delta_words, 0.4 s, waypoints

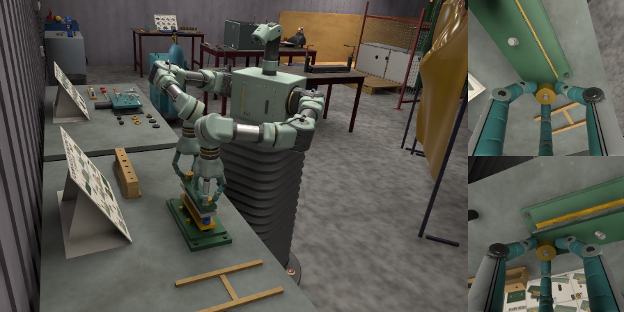R -117 607 1169, -1 100 0, -38 0 -93, 36, tips 0 -25 147, 22 13 147, -23 13 146. L -43 607 1005, 0 100 0, 90 0 43, 35, tips 0 25 147, 22 -12 147, -23 -13 146. Base. Camera 753, 3 41 91, 100 -7 0

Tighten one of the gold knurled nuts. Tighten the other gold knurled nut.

R right 0 cw 4 close 22t500505500i495497500m504497500 L right 0 cw 4 close 11t500495500i498502500m504503500 B500500500
